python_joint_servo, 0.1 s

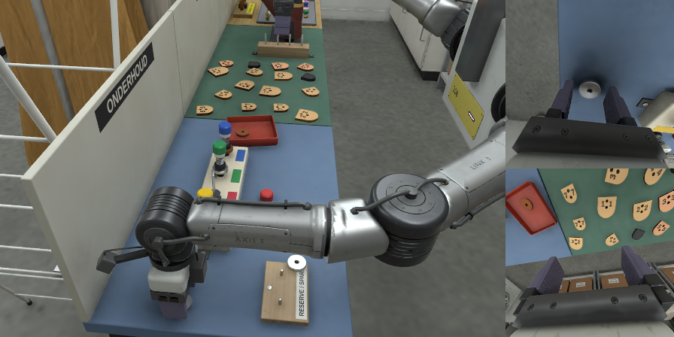R joints 112 43 -93 95 -73 101 -126, 528 -227 242, 0 0 -100, 0 -100 0, 94. L joints 83 44 -82 45 84 -89 1, 655 502 25, 0 0 -100, 1 -100 0, 51. Torso joints 179. Camera 497 900 608, 8 -79 -61, -99 -10 1
right.servo_j([1.954, 0.747, -1.620, 1.660, -1.270, 1.754, -2.207])
right.gripper.move(0.094)
left.servo_j([1.453, 0.768, -1.432, 0.779, 1.468, -1.551, 0.012])
left.gripper.move(0.051)
torso.move(0.179)

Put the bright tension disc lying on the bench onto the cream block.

left.servo_j([1.436, 0.764, -1.428, 0.771, 1.465, -1.535, 0.008])
